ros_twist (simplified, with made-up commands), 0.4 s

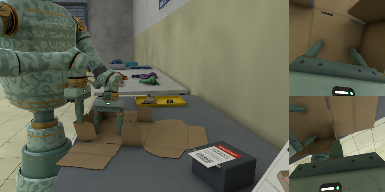R 363 -199 94, 0 -1 -100, 15 -99 1, 0. L 416 -95 17, 5 -34 -94, -99 -14 0, 89. Base. Camera 825 -831 353, -31 92 -23, 95 32 0

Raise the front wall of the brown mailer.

right_twist: {linear: {x: 0.082, y: 0.012, z: 0.000}, angular: {x: 0.00, y: 0.00, z: 0.00}}
right_gripper: {position: 0.000}
left_twist: {linear: {x: 0.000, y: 0.000, z: 0.000}, angular: {x: 0.00, y: 0.00, z: 0.00}}
left_gripper: {position: 0.090}
cmd_vel: {linear: {x: 0.000, y: 0.000}, angular: {z: 0.000}}
